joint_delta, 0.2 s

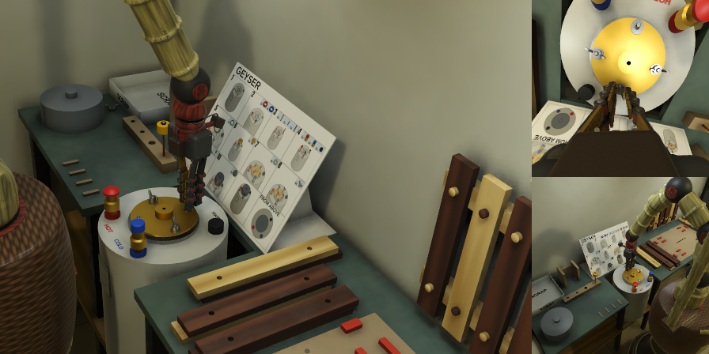R joints -9 9 42 103 -1 26 167, 480 71 73, 0 -1 -100, -38 93 0, 17. Torso joints 262. Base. Camera 5 -1181 986, 40 75 -54, 90 -43 7

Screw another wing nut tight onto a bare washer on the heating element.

R499490494505497510266517 B500500500
